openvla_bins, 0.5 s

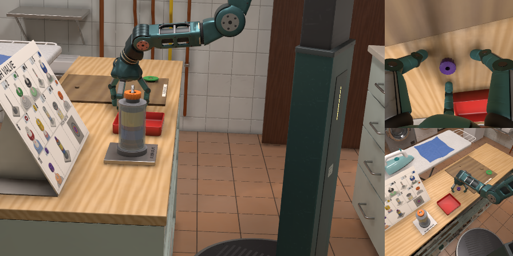R -210 -71 2047, -4 95 32, 74 24 -62, 90, tips 0 -53 152, 46 27 153, -46 27 153. Base. Camera 618, 4 -95 -32

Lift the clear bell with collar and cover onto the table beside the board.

131 90 105 128 123 126 151 128 128 128 128 128 127 127 128 128 128 128 128
